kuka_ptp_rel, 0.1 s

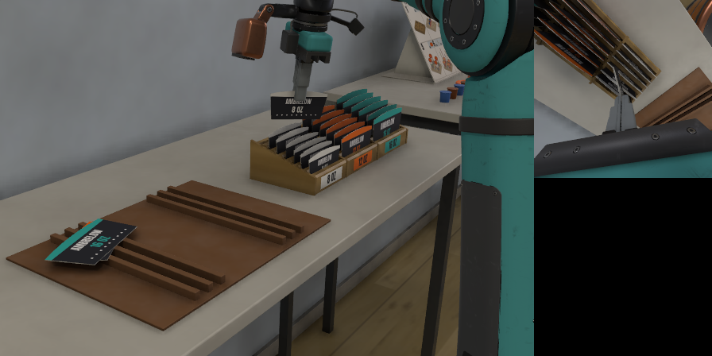R joints 43 6 87 4 81 -95, 570 -452 163, 12 -1 -99, -77 63 -10, 0. Camera 16 602 430, 48 -81 -34, -86 -51 2

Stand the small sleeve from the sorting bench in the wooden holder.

PTP_REL {A1 -0.73, A2 1.21, A3 -1.63, A4 -0.93, A5 1.22, A6 -6.91}
